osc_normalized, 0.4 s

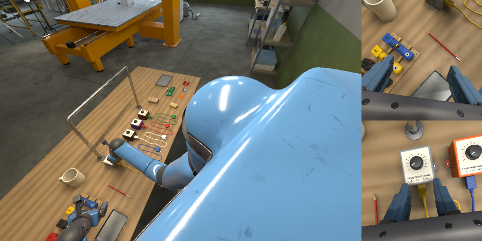R 630 -199 93, 42 9 -90, 22 -97 0, 41. L 470 33 185, 51 -29 -81, -71 -68 -20, 94. Camera 71 -66 928, 34 -55 -76, -85 -52 0

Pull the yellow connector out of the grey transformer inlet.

[-0.081, 0.000, -0.267, 0.000, 0.000, 0.000, 0.14, 0.000, 0.000, 0.000, 0.000, 0.000, 0.000, -1.00]
